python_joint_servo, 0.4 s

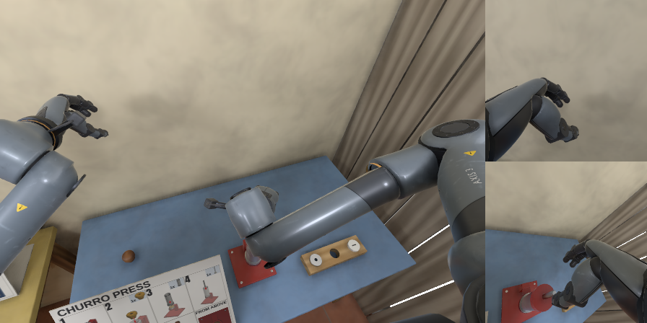R joints 67 55 -99 136 32 -98 138, 425 -105 1149, 0 0 -100, 83 -56 0, 67, tips 16 5 123, 27 88 125, 6 89 125, -13 40 63. L joints 11 52 -12 130 11 -64 80, 603 260 1375, 57 -28 -77, -79 -46 -41, 52, tips 17 -15 124, 27 -82 125, 6 -84 125, -16 -84 121. Torso joints 942. Base. Camera 127 -13 1697, 67 -11 -73, -17 -99 0
right.servo_j([1.173, 0.951, -1.735, 2.374, 0.564, -1.714, 2.416])
right.gripper.move(0.067)
right.move_thumb(0.016, 0.005, 0.123)
right.move_index(0.027, 0.088, 0.125)
right.move_middle(0.006, 0.089, 0.125)
right.move_ring(-0.013, 0.040, 0.063)
left.servo_j([0.185, 0.913, -0.217, 2.266, 0.186, -1.121, 1.401])
left.gripper.move(0.052)
left.move_thumb(0.017, -0.015, 0.124)
left.move_index(0.027, -0.082, 0.125)
left.move_middle(0.006, -0.084, 0.125)
left.move_ring(-0.016, -0.084, 0.121)
torso.move(0.942)
base.move(0.000, 0.000, 0.000)

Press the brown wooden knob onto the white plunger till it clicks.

right.servo_j([1.189, 1.231, -1.751, 2.331, 0.345, -1.446, 2.192])
right.move_index(0.027, 0.089, 0.125)
right.move_middle(0.006, 0.088, 0.125)
right.move_ring(-0.013, 0.040, 0.067)
left.servo_j([0.011, 1.138, -0.260, 2.189, 0.338, -0.851, 1.039])
left.gripper.move(0.058)
left.move_thumb(0.017, -0.009, 0.124)
left.move_index(0.027, -0.084, 0.125)
left.move_middle(0.006, -0.083, 0.125)
